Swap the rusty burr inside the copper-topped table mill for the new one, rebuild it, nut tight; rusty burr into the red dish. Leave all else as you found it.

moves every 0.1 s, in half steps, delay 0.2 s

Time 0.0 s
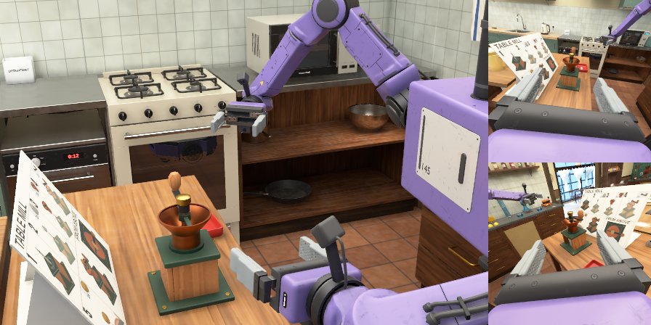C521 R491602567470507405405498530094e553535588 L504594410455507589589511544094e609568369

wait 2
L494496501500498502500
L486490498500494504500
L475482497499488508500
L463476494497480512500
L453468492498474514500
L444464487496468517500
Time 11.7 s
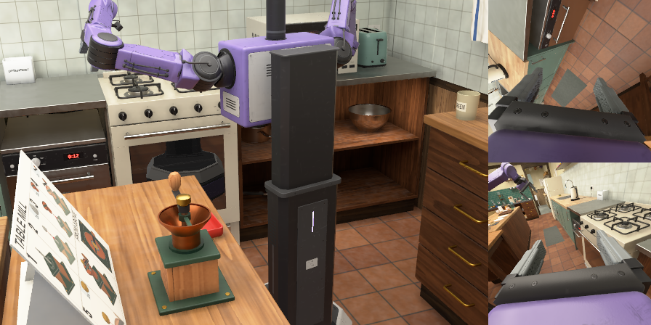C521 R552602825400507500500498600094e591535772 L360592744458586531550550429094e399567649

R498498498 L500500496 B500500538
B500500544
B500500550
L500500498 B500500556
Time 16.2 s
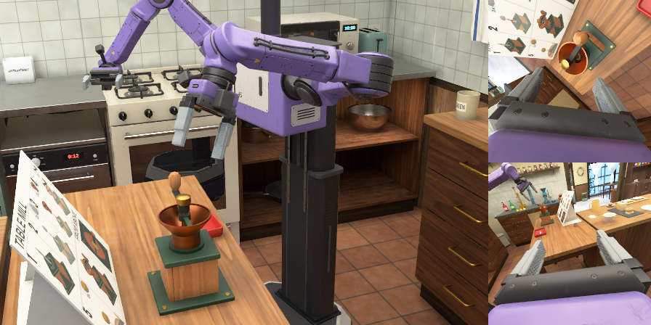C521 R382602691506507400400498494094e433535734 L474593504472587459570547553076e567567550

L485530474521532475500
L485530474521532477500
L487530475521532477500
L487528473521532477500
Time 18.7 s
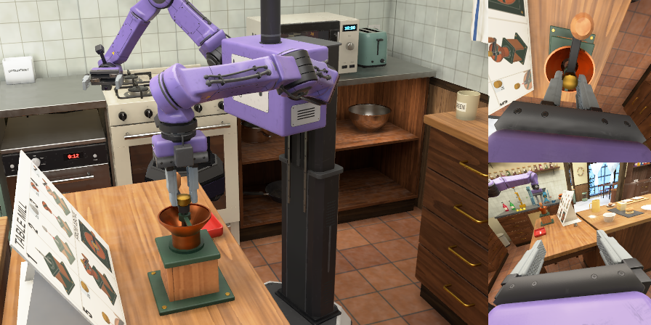C521 R382602691506507400400498494094e433535734 L467613491500600500593500536028e525565552

L500500500500354500500
L500500500500354500500
L500500500500354500500
L500500500500354500500
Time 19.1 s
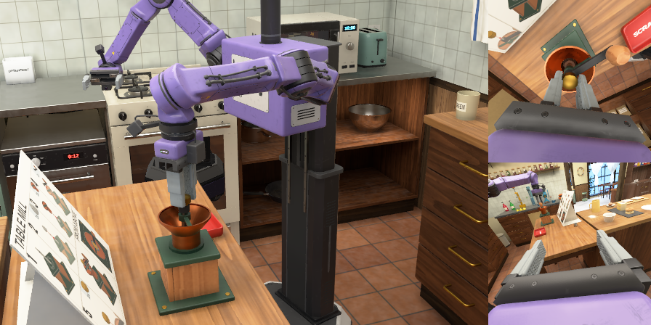C521 R382602691506507400400498494094e433535734 L467613491500600500528500596028e525565552

L500500500500354500500
L500500500500354500500
L500500500500352500500
L500500500500352500500
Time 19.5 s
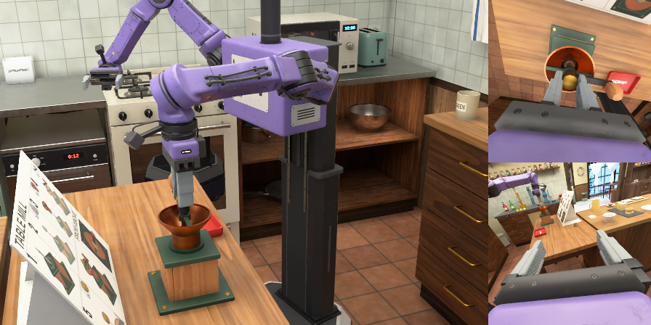C521 R382602691506507400400498494094e433535734 L467613491500600500457500590028e525566552

L500500500500354500500
L500500500500354500500
L500500500500354500500
L500500500500354500500
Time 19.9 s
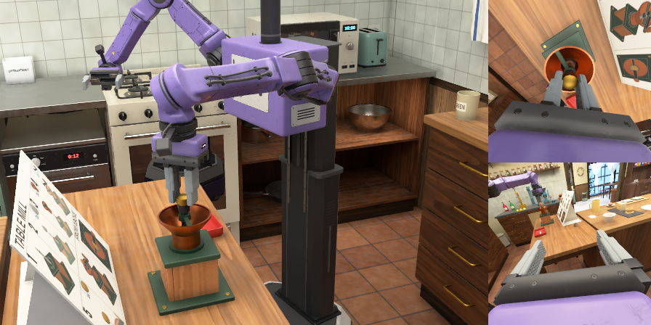C521 R382602691506507400400498494094e433535734 L467613491500600500402500518028e525566551

L500500500500354500500
L500500500500354500500
L500500500500354500500
L500500500500352500500
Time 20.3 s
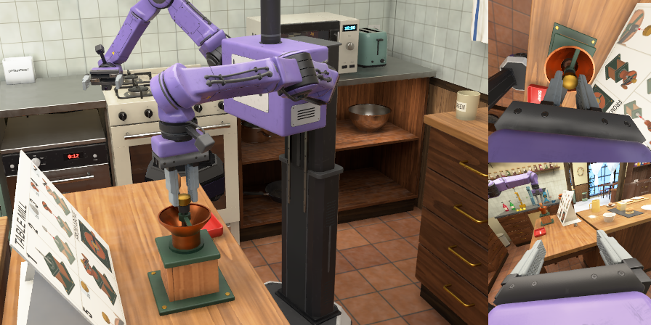C521 R382602691506507400400498494094e433535734 L467613491500600500415500448028e526566551

L500500500500352500500
L500500500500354500500
L500500500500354500500
L500500500500354500500
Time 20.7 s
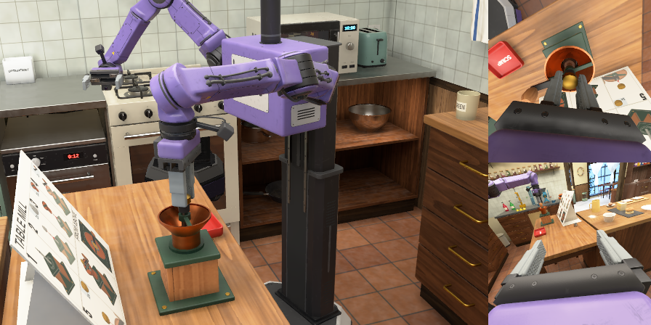C521 R382602691506507400400498494094e433535734 L467613491500600500482500402028e526566551

L500500500500362500500
L500500500500400500500
L500500500500444500500
hold
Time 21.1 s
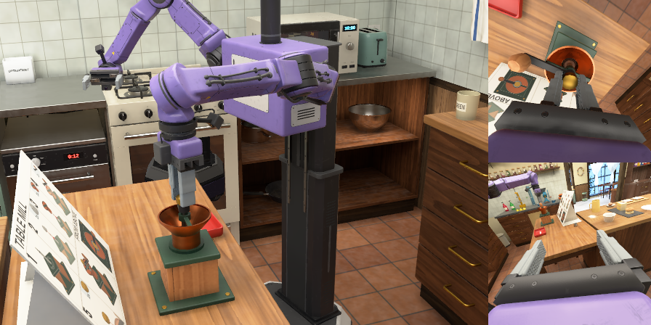C521 R382602691506507400400498494094e433535734 L467613491500600500567500426028e525567551

hold
hold
hold
L500500500500500500511
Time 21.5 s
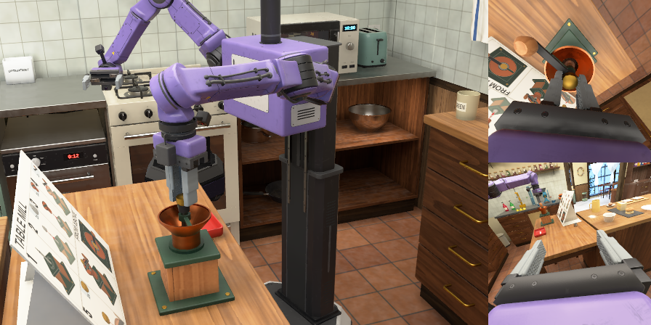C521 R382602691506507400400498494094e433535734 L467613491500600500578500437028e525567551

hold
hold
hold
L500500500500526500500
L500500500500570500500
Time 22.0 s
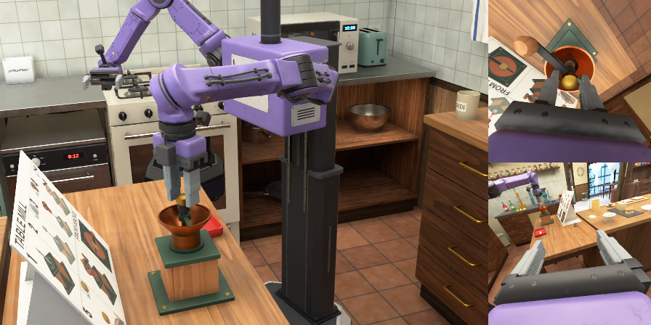C521 R382602691506507400400498494094e433535734 L467613491500600500578500437039e525567551

L500500500500610500500
L500498500500634500500
L500498500500644500500
L500498500500646500500
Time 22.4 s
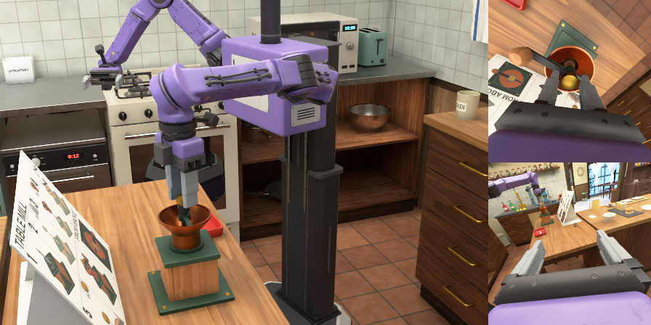C521 R382602691506507400400498494094e433535734 L467613491500600500555500417039e525567551

L500500500500646500500
L500500500500646500500
L500500500500646500500
L500500500500646500500
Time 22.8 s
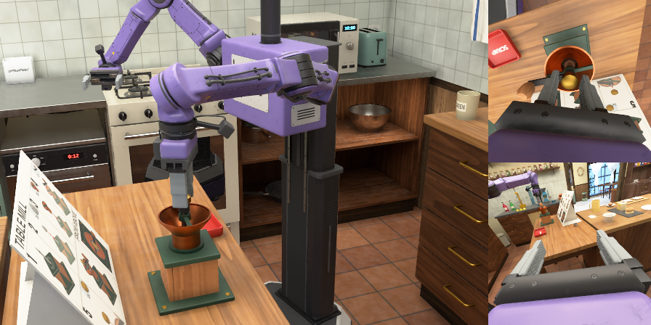C521 R382602691506507400400498494094e433535734 L467613491500600500477500403039e525566551

L500500500500646500500
L500500500500646500500
L500500500500646500500
L500500500500646500500
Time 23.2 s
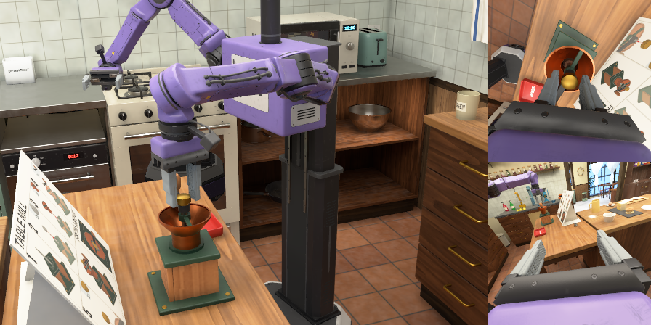C521 R382602691506507400400498494094e433535734 L467613491500600500412500452039e525566551

L500500500500646500500
L500498500500646500500
L500498500500646502500
L500500500500646502500
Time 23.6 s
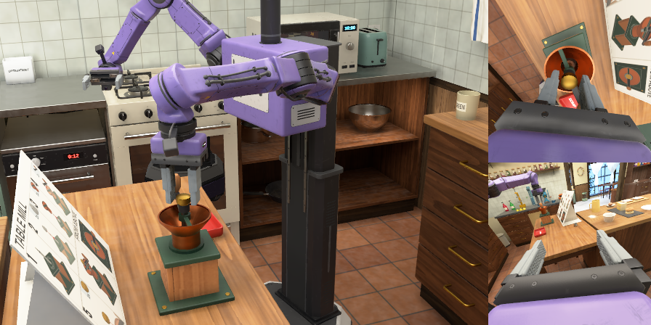C521 R382602691506507400400498494094e433535734 L467613491500600500406500533039e525566552

L502500500500646500500
L502500500500646500500
L500500500500646500500
L500500500500646500500
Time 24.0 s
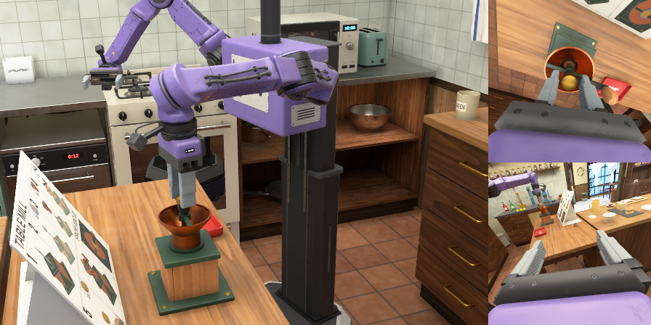C521 R382602691506507400400498494094e433535734 L467613491500600500461500592039e525566552

L500500500500646500500
L500498500500646500500
L500498500500622500500
L500500500500578500500
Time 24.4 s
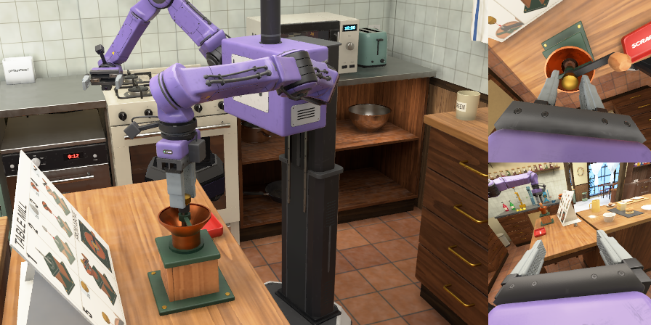C521 R382602691506507400400498494094e433535734 L467613491500600500543500590039e525565552

hold
hold
L500500500500502500461
hold
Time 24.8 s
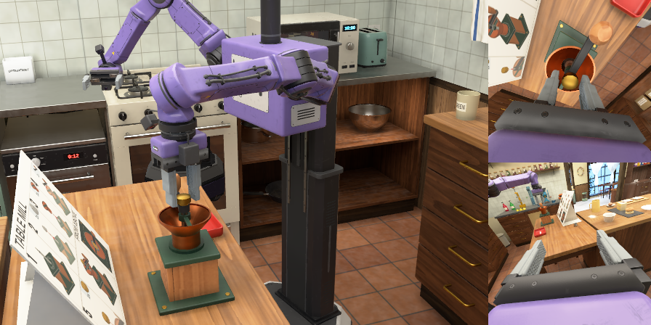C521 R382602691506507400400498494094e433535734 L467613491500600500583500556039e525565552

hold
hold
L500498500500474500500
L500498500500430500500
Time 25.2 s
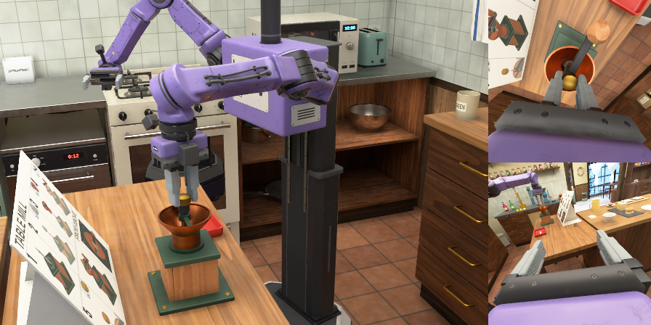C521 R382602691506507400400498494094e433535734 L467613491500600500584500555027e525565552

L500498500500390500500
L500498500500366500500
L500498500500358500500
L500498500500354500500
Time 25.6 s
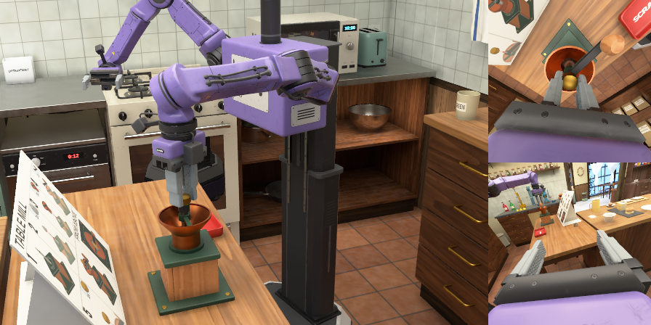C521 R382602691506507400400498494094e433535734 L467613491500600500556500583027e525565552

L498498500500354500500
L498498500500354500500
L498498500500354500500
L500498500500354500500
